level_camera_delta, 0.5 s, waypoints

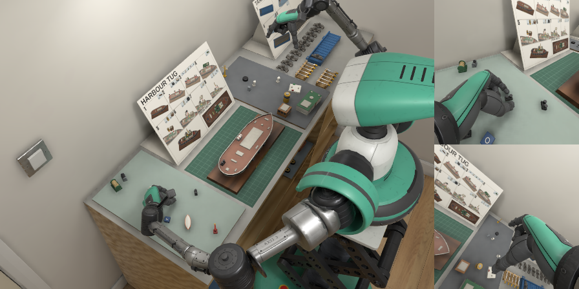R 241 820 1176, -1 100 0, -83 -1 55, 72, tips 15 -12 123, 15 105 124, 6 44 74, -9 40 66, -21 39 60. L -167 1131 694, 46 77 44, 64 6 -77, 11, tips 15 -29 125, 15 -65 125, 6 -44 71, -10 -42 62, -22 -40 57. Base. Camera 1155, 0 77 64, 100 0 0

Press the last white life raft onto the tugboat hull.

R500500500500500500499t500500500i500500501m500500501r500500500l500500500 L497496497500500500499t500500500i500501500m500501503r500501503l500501503
